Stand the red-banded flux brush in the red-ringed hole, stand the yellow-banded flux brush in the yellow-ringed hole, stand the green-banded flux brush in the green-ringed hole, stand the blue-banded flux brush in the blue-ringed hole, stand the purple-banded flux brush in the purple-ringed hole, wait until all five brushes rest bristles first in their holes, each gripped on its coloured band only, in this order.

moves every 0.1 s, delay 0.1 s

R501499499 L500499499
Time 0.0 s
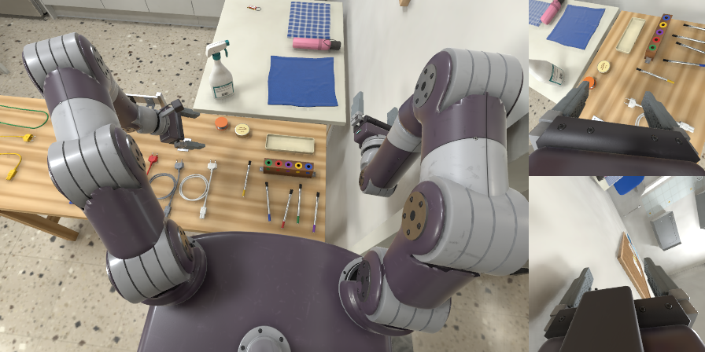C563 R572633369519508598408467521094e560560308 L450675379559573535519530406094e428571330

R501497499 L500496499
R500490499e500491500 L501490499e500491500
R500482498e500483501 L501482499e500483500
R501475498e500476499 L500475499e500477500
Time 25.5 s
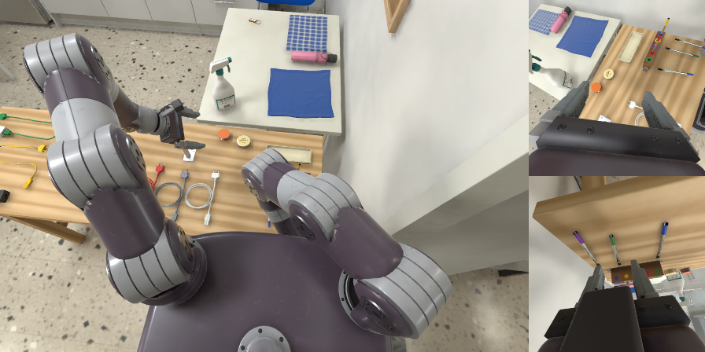C563 R530730321508579561401500512038e502626313 L450675379559573535519530406094e428571330

R501523499
R501519499
R501513499
R500507499
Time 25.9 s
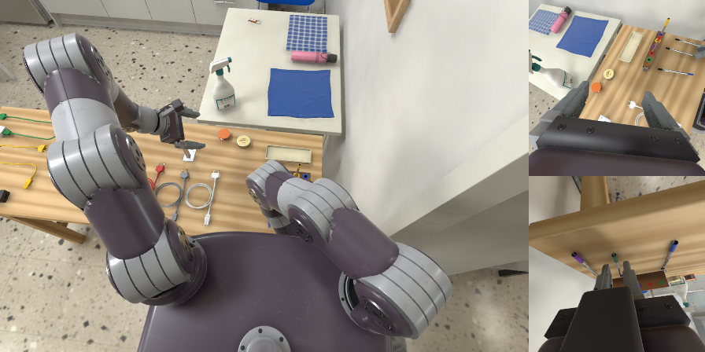C563 R530740321508579561401500513024e504634311 L450675379559573535519530406094e428571329

R500504499
hold
hold
R501499499499500500476
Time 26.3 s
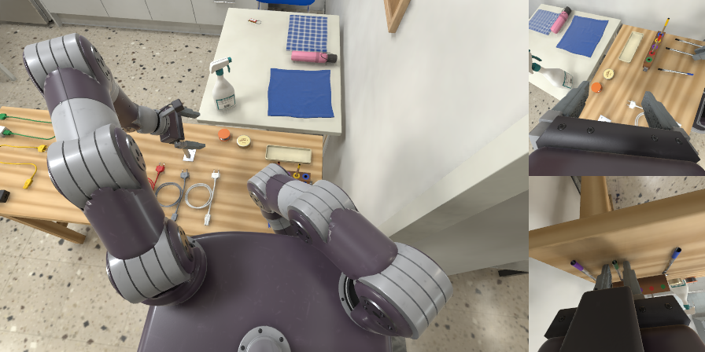C563 R530742321508579561401500513024e504636311 L450675379559573535519530406094e428571329

hold
hold
hold
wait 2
R500497499
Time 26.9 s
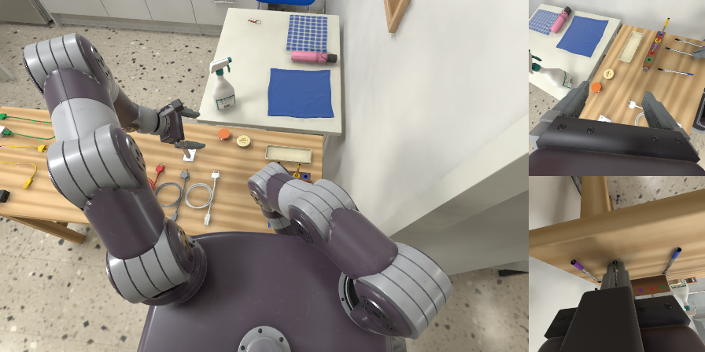C563 R530742321508579560401500513007e504635311 L450675379559573535519530406094e428571329

R500492499501501502500
R500483500502507506500
R500475502503514511500
R498468506505524518500
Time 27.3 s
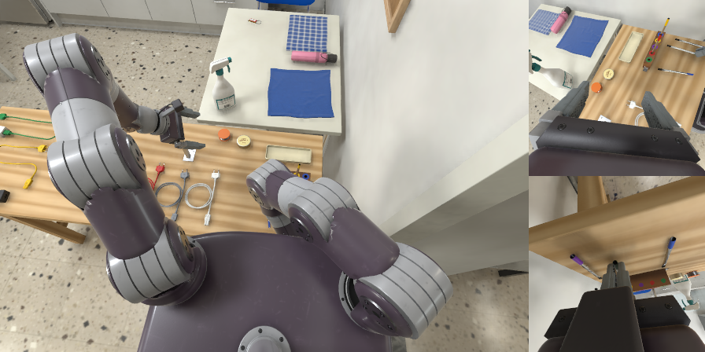C563 R529738322507579561402494520007e504633311 L450675379559573535519530406094e428571329

R496463509507533526500
R492462513509539532500
R490463516509542535500
R487465518509543537500
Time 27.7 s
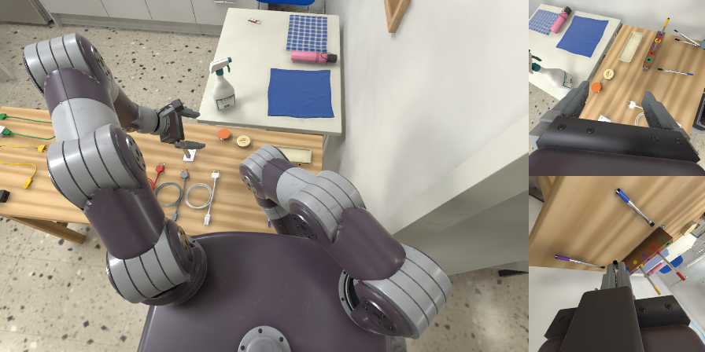C563 R527723326508575565431457559007e501620313 L450675379559573535519530406094e428571329

R485467520510543539500
R483469522510542540500
R482472524510541539500
R481474526509540540500e496472500 Le500500499
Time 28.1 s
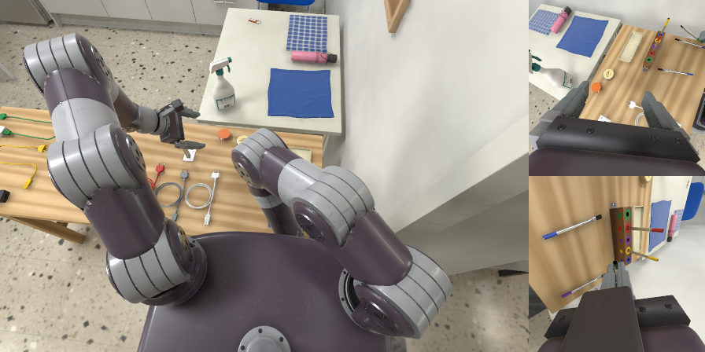C563 R520710335509571570508429570007e499606312 L450675379559573535519530406094e428571329

R479476528510539541500
R479478531510538542500
R479481533510537542500
R481484536509535541500
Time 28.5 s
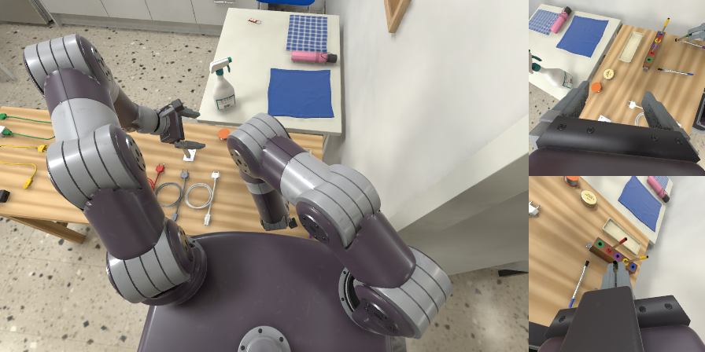C563 R511700348510566575578448535007e498595312 L450675379559573535519530406094e428571329

R483487537509532538500
R489491534507525531500
R494496528505517522500
R498499518503509512500
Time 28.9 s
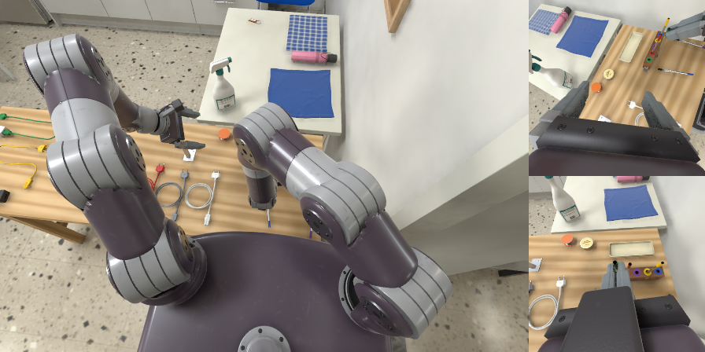C563 R505696363511562578599492492007e501591314 L450675379559573535519530406094e428571329

R500500509502503505500
R501500502
R501500500
hold
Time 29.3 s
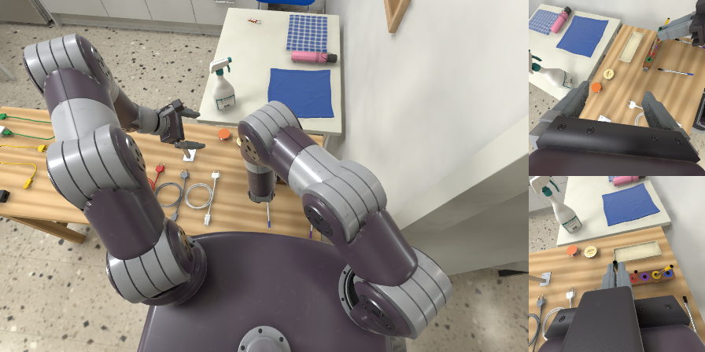C563 R505697367510561579599500487007e503592316 L450675379559573535519530406094e428571329

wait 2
R501501499
R502502500
R502504500
R501504500
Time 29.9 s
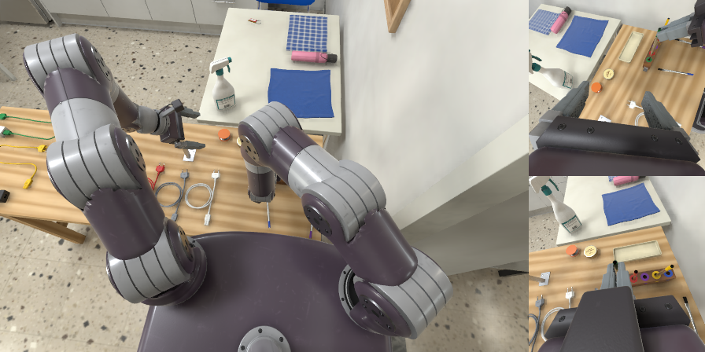C563 R505697367511561579599499487007e503593316 L450675379559573535519530406094e428571329

R500504499
R500504499
R501504498
R501504498
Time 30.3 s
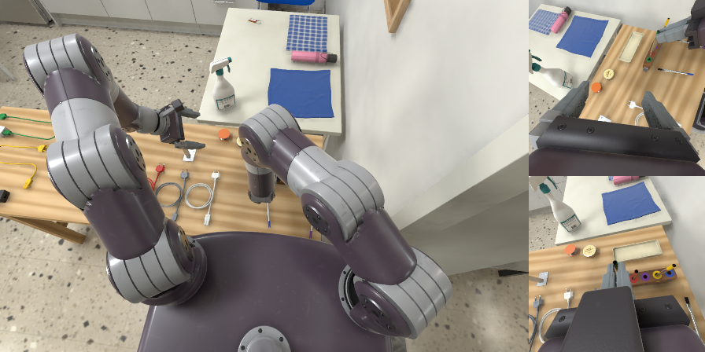C563 R505700368511561579599499487007e503595316 L450675379559573535519530406094e428571329

R501502499
hold
hold
hold
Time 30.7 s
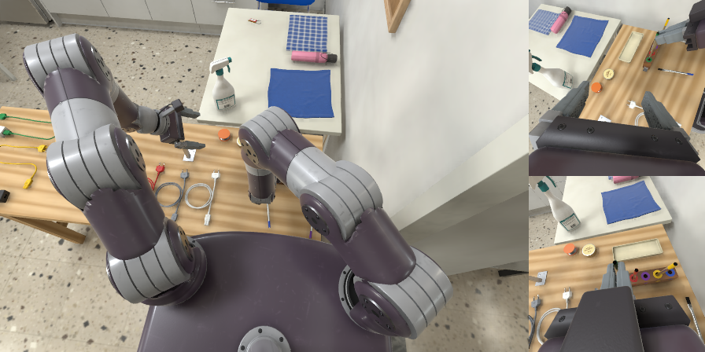C563 R505701368510561579599499487007e503597316 L450675379559573535519530406094e428571329

R501506499
R501514499
R501519498
R500518498500500501500
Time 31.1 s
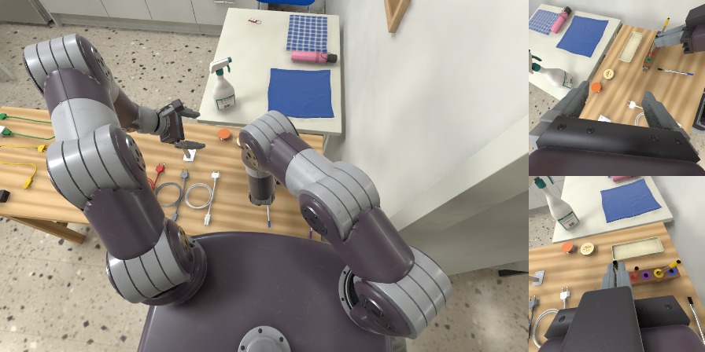C563 R505705368511561579599499487007e502600317 L450675379559573535519530406094e428571329

R501513499
R501507499500500500514
R501502499500500500510
hold
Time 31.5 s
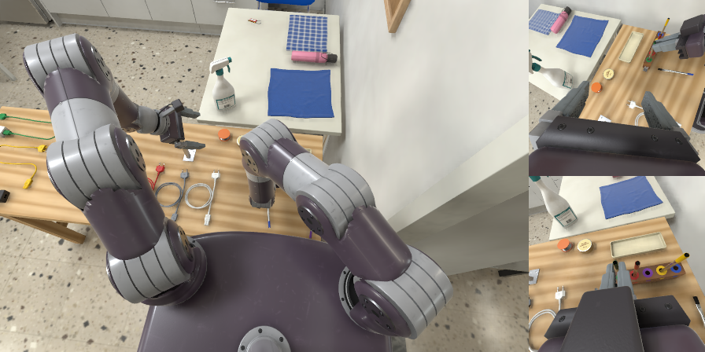C563 R505710368511561579599500487021e502606317 L450675379559573535519530406094e428571329

R501499499
hold
hold
R501499497
R500498495
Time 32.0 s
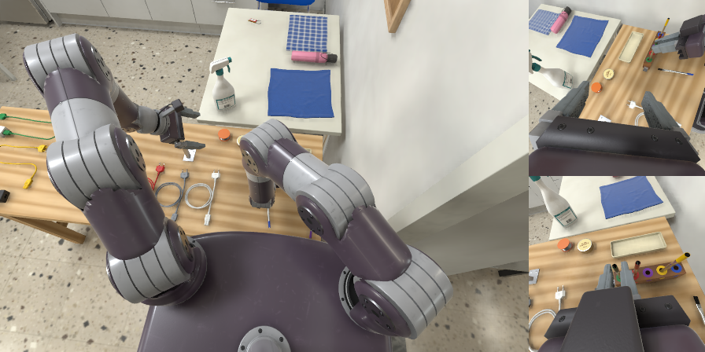C563 R505710368511561579599500487017e502606317 L450675379559573535519530406094e428571329

R500496490
R499495485499499498500
R500496478498494493500
R501497474497488487500
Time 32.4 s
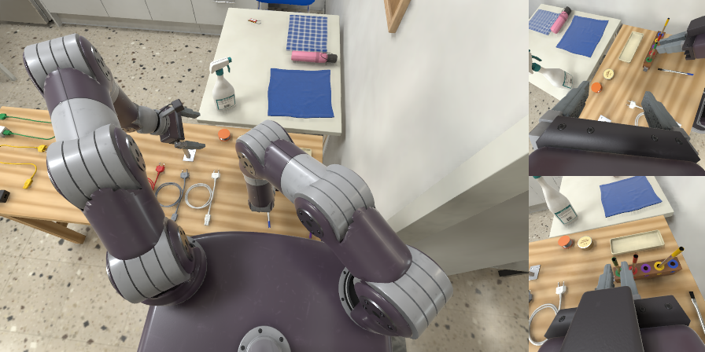C563 R504709363511562578599497489017e500604315 L450675379559573535519530406094e428571329

R502499471494479478500
R503501471492472469500
R504503471492466464500
R505505472492462462533
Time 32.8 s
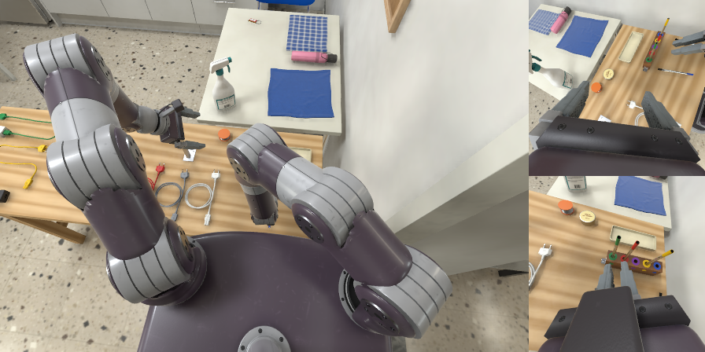C563 R505709351507566575590464523017e497602312 L450675379559573535519530406094e428571329

R505506473492460461500
R504507474492459461500
R503509475492458462500
R502510476493457463500
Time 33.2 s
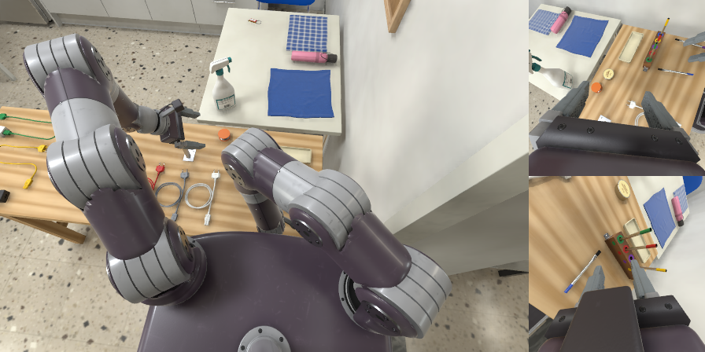C563 R506712341503572570532433567050e495602309 L450675379559573535519530406094e428571329

R501512477494456464500
R501513478494455465500
R500515480495454466500
R499517481496454467500
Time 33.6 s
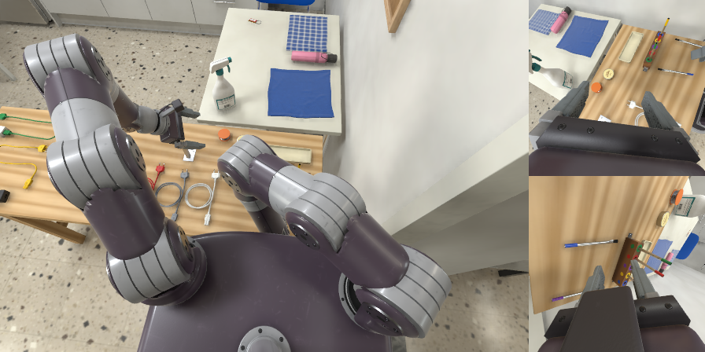C563 R506717332499578563452445568050e493605308 L450675379559573535519530406094e428571329

R498518483496454468500
R498519485496455469500
R498518489497459474500
R497515492498466479500
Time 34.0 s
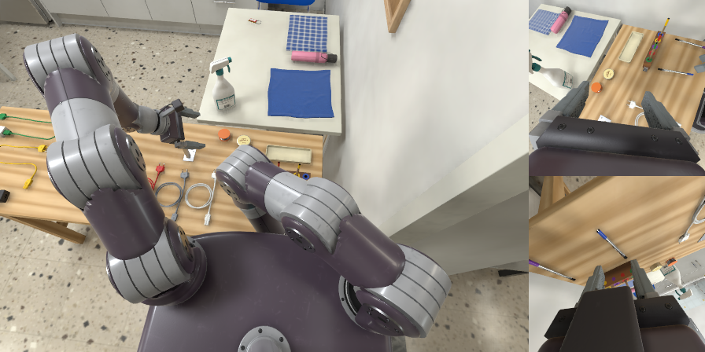C563 R505725325496583556404482520050e491610306 L450675379559573535519530406094e428571329

R498510496499477486500
R500506498499487493500
R501502499499494497500
hold
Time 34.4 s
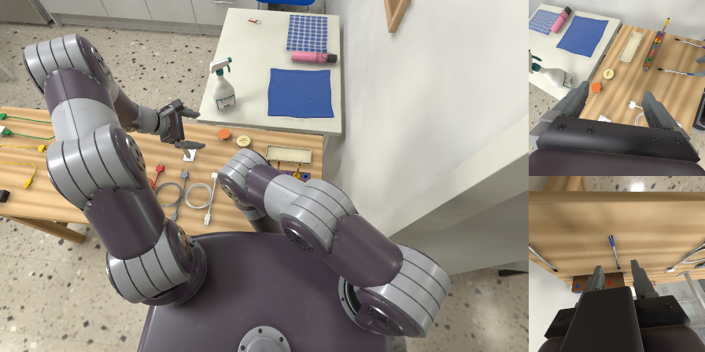C563 R505729324495585553400500490050e492614306 L450675379559573535519530406094e428571329

hold
hold
R501508498500500501480
R501518498500500501474
R502524498
